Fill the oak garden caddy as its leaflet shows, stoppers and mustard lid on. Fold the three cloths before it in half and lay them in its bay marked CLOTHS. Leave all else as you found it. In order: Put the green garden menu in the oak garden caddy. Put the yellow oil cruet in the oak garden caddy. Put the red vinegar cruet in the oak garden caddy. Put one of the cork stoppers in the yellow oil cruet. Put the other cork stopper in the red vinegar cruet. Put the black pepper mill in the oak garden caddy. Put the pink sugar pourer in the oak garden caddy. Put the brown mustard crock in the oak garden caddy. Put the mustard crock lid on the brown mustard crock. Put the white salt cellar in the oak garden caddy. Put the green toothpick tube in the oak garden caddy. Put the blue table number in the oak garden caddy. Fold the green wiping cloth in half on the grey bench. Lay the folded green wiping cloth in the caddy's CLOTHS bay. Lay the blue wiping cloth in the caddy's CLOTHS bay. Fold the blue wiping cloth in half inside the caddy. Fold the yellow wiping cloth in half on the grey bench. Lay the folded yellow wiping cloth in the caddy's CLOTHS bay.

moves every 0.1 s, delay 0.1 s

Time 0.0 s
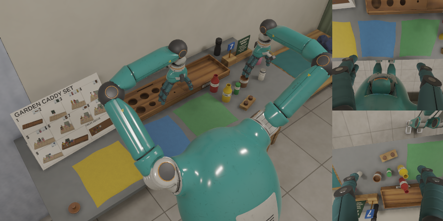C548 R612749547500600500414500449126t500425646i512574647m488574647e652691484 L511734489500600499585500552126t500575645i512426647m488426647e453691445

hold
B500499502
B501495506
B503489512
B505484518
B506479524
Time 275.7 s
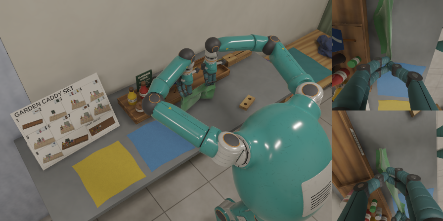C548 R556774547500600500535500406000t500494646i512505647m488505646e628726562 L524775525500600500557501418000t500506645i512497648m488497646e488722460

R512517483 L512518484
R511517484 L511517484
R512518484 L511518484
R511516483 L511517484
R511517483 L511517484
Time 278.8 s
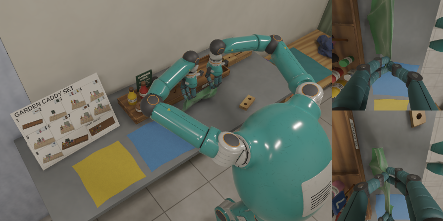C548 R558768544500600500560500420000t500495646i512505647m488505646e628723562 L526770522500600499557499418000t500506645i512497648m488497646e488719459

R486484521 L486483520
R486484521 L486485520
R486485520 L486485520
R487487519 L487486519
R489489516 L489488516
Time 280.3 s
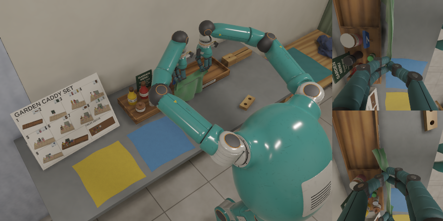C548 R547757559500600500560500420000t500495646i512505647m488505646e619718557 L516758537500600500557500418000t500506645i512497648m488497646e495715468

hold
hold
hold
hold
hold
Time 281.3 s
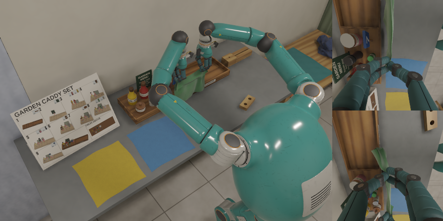C548 R547757559500600500560500420000t500495646i512505647m488505646e619718557 L516758537500600500557500418000t500506645i512497648m488497646e495715468

hold
hold
hold
hold
hold
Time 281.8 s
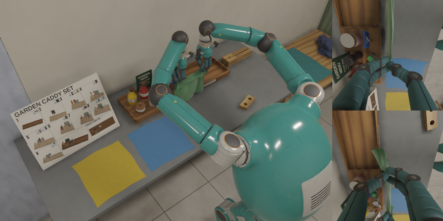C548 R547757559500600500560500420000t500495646i512505647m488505646e619718557 L516758537500600500557500418000t500506645i512497648m488497646e495715468

hold
hold
hold
hold
R501502499 L501501499
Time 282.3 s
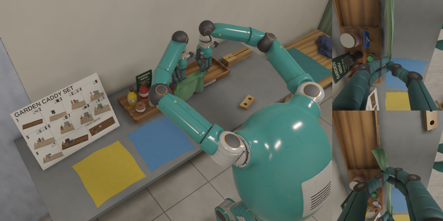C548 R547757559500600500560500420000t500495646i512505647m488505646e619718557 L516758537500600500557500418000t500506645i512497648m488497646e495715468

R502504497 L502503497
R504507495 L503507494
R506509492 L505510491
R508512490499500500500 L507512489e493502491
R509514488 L508514488
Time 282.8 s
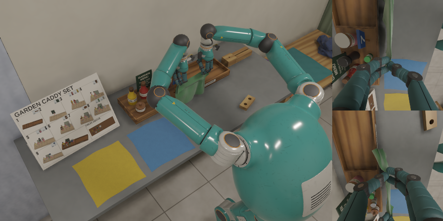C548 R550761556500600500560500420000t500495646i512505647m488505646e622720559 L518762534500600500557500418000t500506645i512497648m488497646e492716465

R510515487 L509515487
R510515487 L509516486
R509514487 L508514487
R509515487 L508515487
R509515487 L509515487
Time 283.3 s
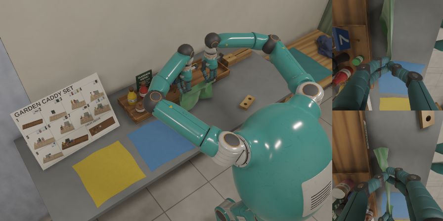C548 R555769549500600500560500420000t500495646i512505647m488505646e627724561 L523770527500600500557500418000t500506645i512497648m488497646e489720461

R510515487 L509515487
R510514487 L509515487
R509515487 L509515486
R509515487 L508515486
R510515487e506503502 L508515487
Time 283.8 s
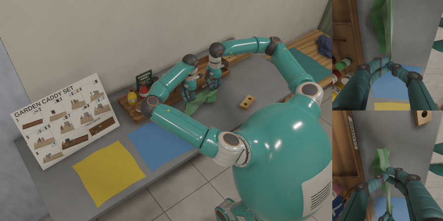C548 R560777542500600500560500420000t500495646i512505647m488505646e631728563 L528778520500600500557500418000t500506645i512497648m488497646e486723458

R510514487 L509514487
R509514487 L509515487
R509515487 L509515487
R509515487 L509515487e497504496
R510514487 L509514487e497503496
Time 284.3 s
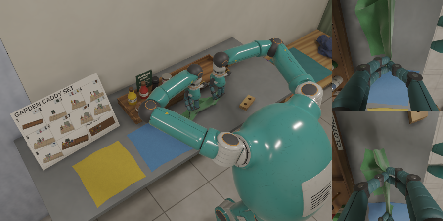C548 R565785535500600500560500420000t500495646i512505647m488505646e633731564 L533786513500600500557500418000t500506645i512497648m488497646e484726456

R509514487 L508514487e497504496
R508512488 L507513488
R507511490 L506511490
R505508493 L505508493
R503505496 L503505496
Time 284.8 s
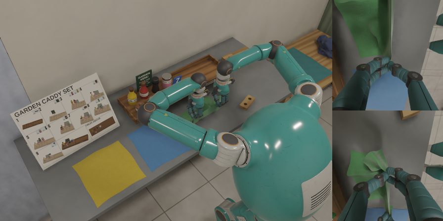C548 R568791529500600500560500420000t500495646i512505647m488505646e634735564 L536792507500600500557500418000t500506645i512497648m488497646e483728454

hold
hold
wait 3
R500501500 L500502500
R500504501 L499504501
R499507502 L498507502
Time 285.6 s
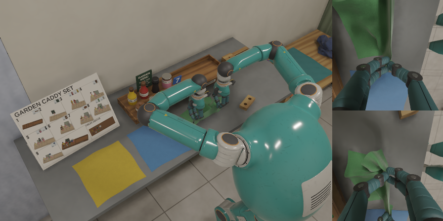C548 R569792529500600500560500420000t500495646i512505647m488505646e634735564 L537793507500600500557500418000t500506645i512497648m488497646e483729455

R498510504 L497509504
R496511506 L496511506
R494511508 L494511508501500500500
R494511509500501500500 L493511509
R494512510 L493511509
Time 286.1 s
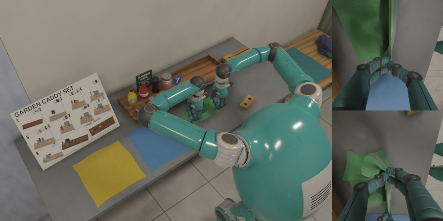C548 R567798532500600500559500420000t500495646i512505647m488505646e633739564 L535799510500600500557500418000t500506645i512497648m488497646e484733455

R494512510500501501500 L494512509
R494511509 L494512509
R495510508500501500500 L494510508
R495509507 L494508507
R496507505500501500500 L496507505
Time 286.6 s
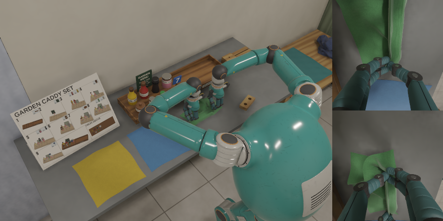C548 R564803536500600500558500418000t500495646i512505647m488505646e633742564 L531804514500600500557500418000t500506645i512497648m488497646e484736457

R498504504 L498505503
hold
R500502502
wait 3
R501501500 L500500499
R503501499 L501500498
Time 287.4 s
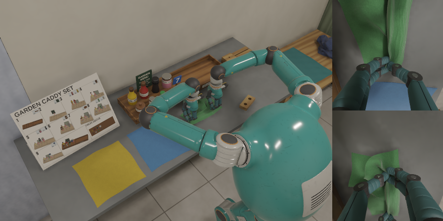C548 R563805537500600499557500418000t500495646i512505647m488505646e632742564 L531806515500600500557500418000t500506645i512497648m488497646e484737457

R505501496 L503500495
R506501493 L505500493
R508501491501501499500 L507500490499500500500
R509500489 L507500489
R509500488 L507500488
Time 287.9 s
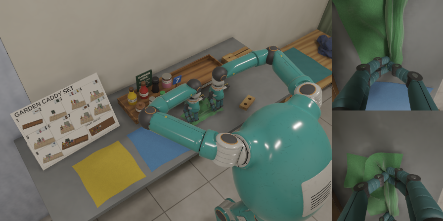C548 R565805534500600500557500418000t500495646i512505647m488505646e633742564 L533806512500600500557500418000t500506645i512497648m488497646e484737456

R509500488 L507500488
R509501489 L507500488
R509501489 L507500488
R509500488 L507500488
R510500488 L507500487e499496498
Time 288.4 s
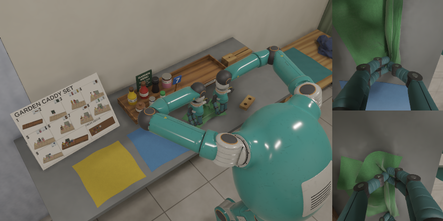C548 R569805528500600501556501417000t500495646i512505647m488505646e634743564 L538806506500600500557500418000t500506645i512497648m488497646e483737455

R510501488 L508500487
R510501489e501497500 L508500488
R509500489 L507501488
R509500488499500500500 L507500488
R508500489 L506500489
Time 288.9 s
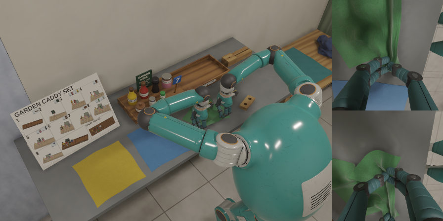C548 R574805523500600501556501417000t500495646i512505647m488504646e635742564 L541805500500600500557500418000t500506645i512497648m488497646e483735454

R506500491 L505500491
R504500494 L504501494
R503500496 L502501496
L501500498
hold
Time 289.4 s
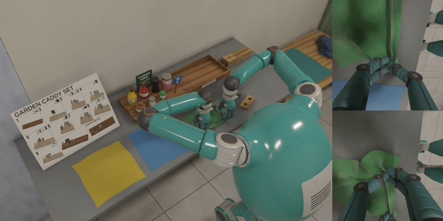C548 R576805518500600500556500417000t500495646i512505647m488504646e635743564 L544806496500600500557500418000t500506645i512497648m488497646e483736454

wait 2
Rt500527482i500479488m500480488
Rt500511492i500493495m500494495
Rt500491498i500510499m500510499
Rt500483500i500516500m500516500
Rt500482501i500517500m500517501
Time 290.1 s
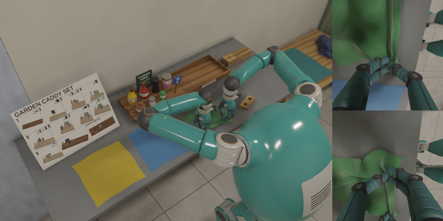C548 R576805518500600500557500418005t500489644i512511646m488511645e635743564 L544805496500600500557500418000t500506645i512497648m488497646e483736454

Rt500488502i500511501m500511502
Rt500496501i500504501m500504501
hold
R500499500t500501500i500499500
R500496500
R500492500
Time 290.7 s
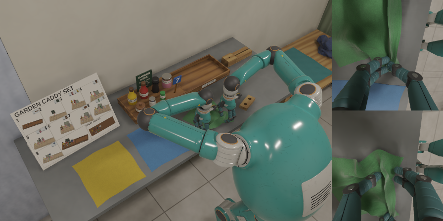C548 R576804518500600500557500418027t500477646i512522647m488521647e635742564 L544805496500600500557500418000t500506645i512497648m488497646e483736454

R500488500
R502485503
R504483508
R507484513500499500500
R508487516
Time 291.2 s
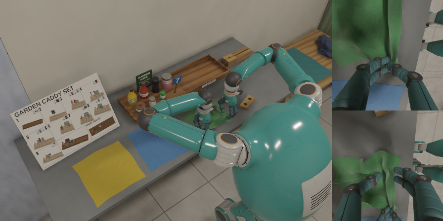C548 R578797520500600500557500418026t500478646i512521647m488521647e639737565 L544805496500600500557500418000t500506645i512497648m488497646e483736454

R509489517
R509490518
R509491517
R508492515
R506494512
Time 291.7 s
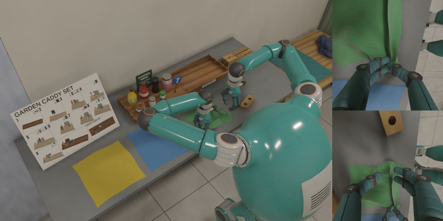C548 R582791529500600500557500418026t500478646i512521647m488521647e648734566 L544805496500600500557500418000t500506645i512497648m488497646e483736454

R504496508
R502498504
hold
hold
R499501499t500496500i500504500m500504500
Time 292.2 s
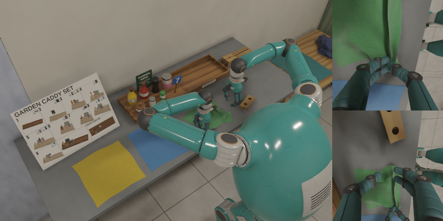C548 R584790532500600500557500418026t500478646i512521647m488521647e651733566 L544805496500600500557500418000t500506645i512497648m488497646e483736454

R498501497501499500500t500493500i500507500m500507500
R498503495500498500500
R497505493500496500500
R496506492500495500500
R495507490500494500500
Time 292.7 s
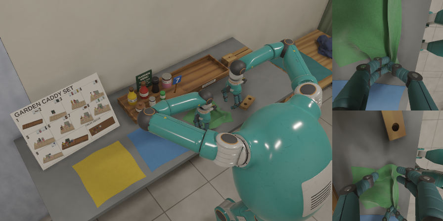C548 R583792530500600500561500421040t500471646i512528647m488528647e648734566 L544805496500600500557500418000t500506645i512497648m488497646e483736454

R495508489500494500500
R495508490500494500500
R496506491500495500500
R497505493500496500500
R498504495500497500500
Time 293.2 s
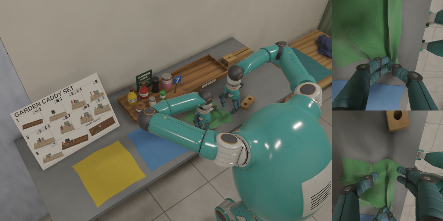C548 R580795525500600500569500428040t500471646i512528647m488528647e642737566 L544805496500600500557500418000t500506645i512497648m488497646e483736454

R499502497
R499501498
hold
R500500500
hold
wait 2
